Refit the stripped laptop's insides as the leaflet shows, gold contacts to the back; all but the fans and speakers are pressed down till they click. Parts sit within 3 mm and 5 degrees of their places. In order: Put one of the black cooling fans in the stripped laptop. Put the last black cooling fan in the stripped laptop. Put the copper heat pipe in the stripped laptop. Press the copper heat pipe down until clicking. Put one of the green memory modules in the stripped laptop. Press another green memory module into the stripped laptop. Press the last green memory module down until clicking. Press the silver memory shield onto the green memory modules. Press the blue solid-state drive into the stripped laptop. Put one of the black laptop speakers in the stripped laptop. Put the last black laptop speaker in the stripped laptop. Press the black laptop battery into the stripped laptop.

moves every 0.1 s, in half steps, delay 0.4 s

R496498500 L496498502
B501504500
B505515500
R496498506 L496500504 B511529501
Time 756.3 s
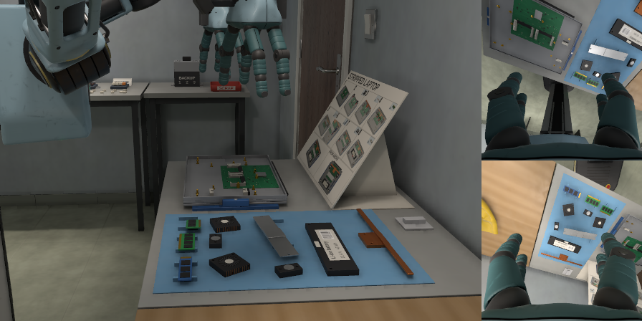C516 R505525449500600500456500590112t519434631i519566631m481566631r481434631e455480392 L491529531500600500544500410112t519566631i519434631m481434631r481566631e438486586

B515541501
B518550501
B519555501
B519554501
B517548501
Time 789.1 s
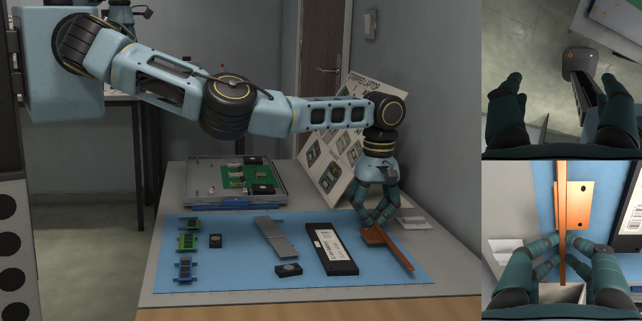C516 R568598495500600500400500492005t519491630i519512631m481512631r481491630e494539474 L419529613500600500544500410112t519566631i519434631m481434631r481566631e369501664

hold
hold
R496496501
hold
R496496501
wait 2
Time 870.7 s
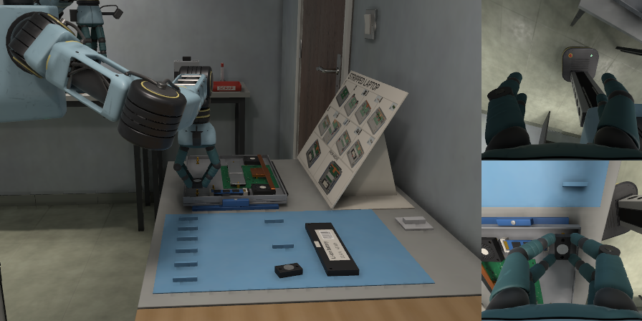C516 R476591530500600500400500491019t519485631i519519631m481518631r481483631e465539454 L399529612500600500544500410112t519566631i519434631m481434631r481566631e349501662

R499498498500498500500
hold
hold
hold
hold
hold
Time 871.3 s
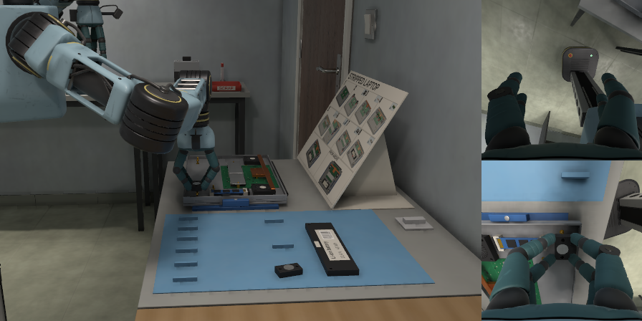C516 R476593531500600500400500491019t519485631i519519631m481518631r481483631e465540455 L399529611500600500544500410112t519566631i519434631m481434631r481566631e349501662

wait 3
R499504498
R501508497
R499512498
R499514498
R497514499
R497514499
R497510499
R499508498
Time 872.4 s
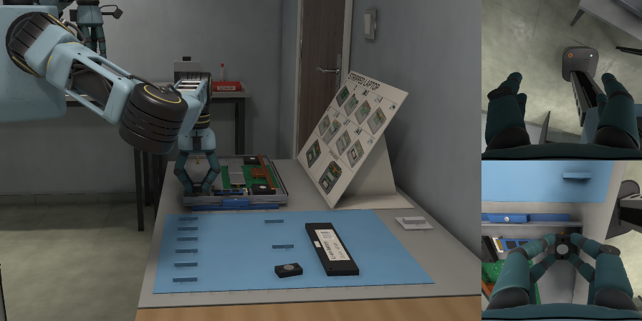C516 R476594531500600500400500490019t519485631i519519631m481518631r481483631e465540455 L399529611500600500544500410112t519566631i519434631m481434631r481566631e349501662

Ri500483494m500481492
hold
hold
Rt500505498i500491497m500491497r500508497
Rt500501500i500501500m500501500r500501500
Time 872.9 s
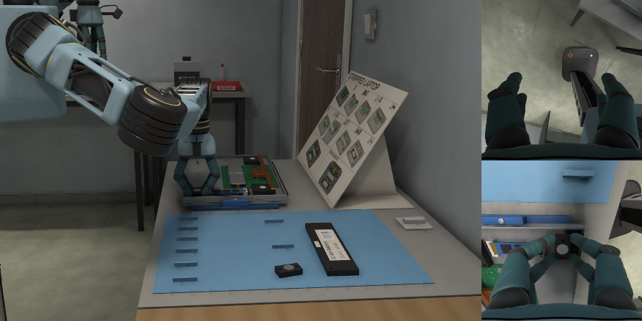C516 R476597531500600500400500490019t519484631i519519631m481518631r481483631e465541455 L399529611500600500544500410112t519566631i519434631m481434631r481566631e349501662

Rt500498500i500502500m500502500r500498500
Rt500496500i500504500m500504500r500496500
Rt500492500i500506500m500506500r500493500
Rt500493500i500507500r500492500
Rt500496500i500507500m500506500r500491500
R497500499500502500500i500508500m500506500r500490501
Rt500499500m500507500r500489501
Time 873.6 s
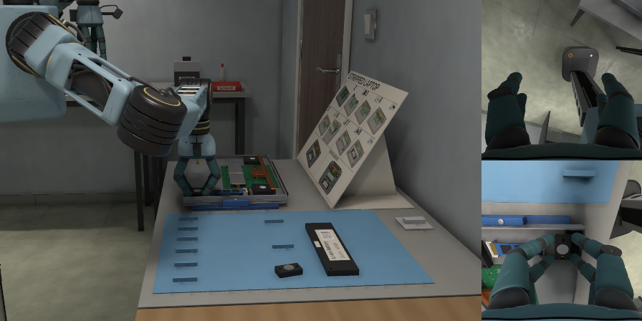C516 R476597531500600500400500490023t519482631i519522631m481521631r481481631e465541455 L399529611500600500544500410112t519566631i519434631m481434631r481566631e349501662

Ri500509501m500507501r500489502
R499488498t500499500i500510501m500508501r500488502
R500468496i500511502m500508502r500487503
R511454474500512500500m500508502r500487503
R532454440500528500500i500502501m500500501r500493501
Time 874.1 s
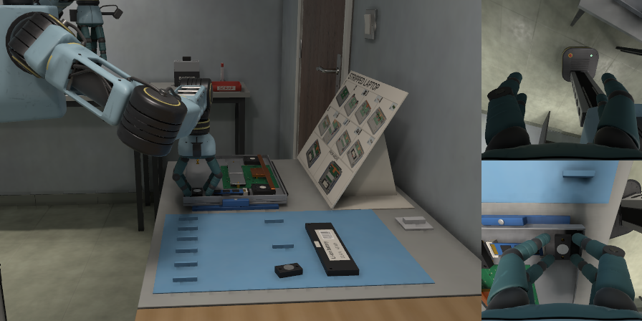C516 R476597531500600500400500491031t519476631i519523630m481522630r481480629e465541455 L399529611500600500544500410112t519566631i519434631m481434631r481566631e349501662

R551466406500544500500i500494500m500496500r500503500
R563482384500554500500i500493499r500507499
R567492376500558500500r500507499
R568498374500560500500i500497500
R568498374500560500500
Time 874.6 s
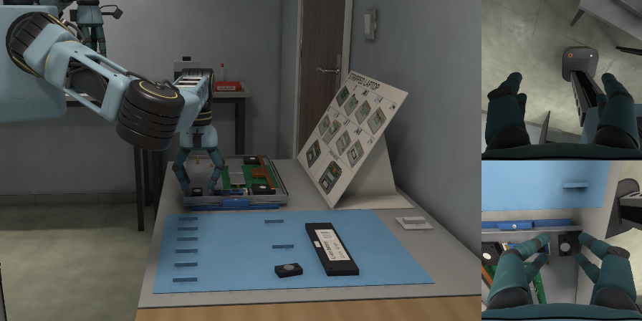C516 R479590527500600500400500498041t519475631i519532631m481529632r481468632e464537451 L399529612500600500544500410112t519566631i519434631m481434631r481566631e349501662

R568498374497558499500
R568498375497558499500i500499500
R568498374497558499500
R568498374499560498500
R568498374499560498500
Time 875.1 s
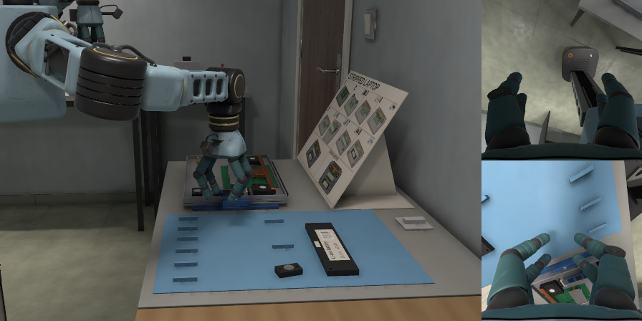C516 R494588499499600501409499541034t519475631i519525631m481525632r481475631e453523435 L399529611500600500544500410112t519566631i519434631m481434631r481566631e349501662

R567500376499558498500
R565502379497556499500
R555510396497550499500
R540524423497538499500
R523528454497522499500
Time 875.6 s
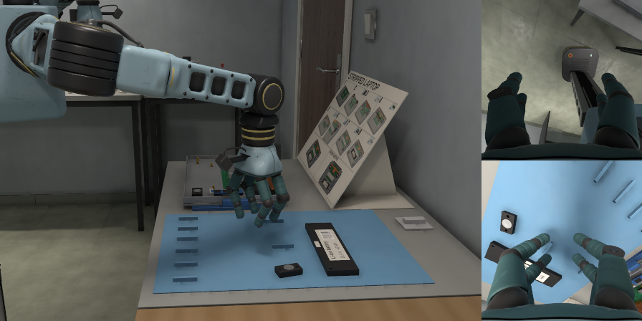C516 R510588470500600501438499578033t519475631i519525631m481525632r481475631e447515431 L399529611500600500544500410112t519566631i519434631m481434631r481566631e349501662

hold
R500508496
R498500501
R496498501500500500500
hold
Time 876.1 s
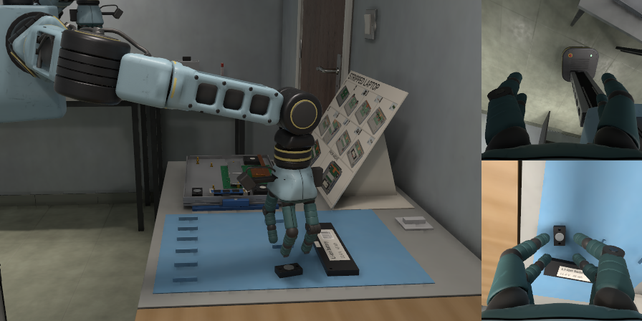C516 R522592449500600501468499595033t519475631i519525631m481525632r481475631e449518432 L399529611500600500544500410112t519566631i519434631m481434631r481566631e349501662

hold
R498500501
hold
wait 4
R499496503
R497496503
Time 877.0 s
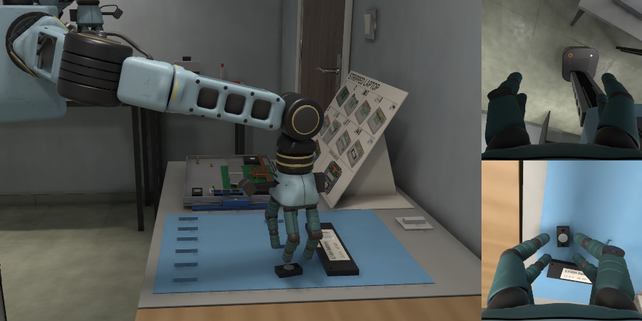C516 R522593448500600500469500595033t519475631i519525631m481525632r481475631e450519432 L399529611500600500544500410112t519566631i519434631m481434631r481566631e349501662

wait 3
R494518502
R493538503
R493550503
R497546503
R497530503
hold
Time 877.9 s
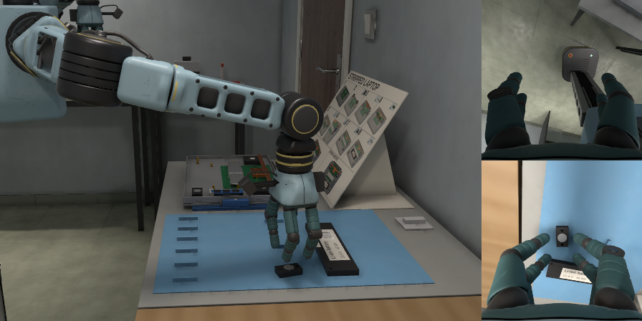C516 R522593449500600500469500595033t519475631i519525631m481525632r481475631e450519432 L399529611500600500544500410112t519566631i519434631m481434631r481566631e349501662

hold
R497500499
hold
Rt500505500i500495500m500494500r500505500
Rm500494500
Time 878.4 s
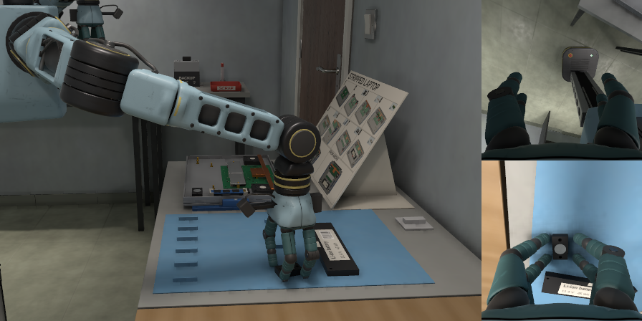C516 R521602449500600500469500595033t519475631i519525631m481525631r481475631e451522434 L399529611500600500544500410112t519566631i519434631m481434631r481566631e349501662

Rt500505500i500495500r500505500
Rt500505500i500495500m500494499r500505500
Rt500505500i500495500m500493499r500505500
Rt500499500i500499500r500505500
Rt500501500i500498500m500499500r500501500
Rt500505498i500491497m500494498r500507497
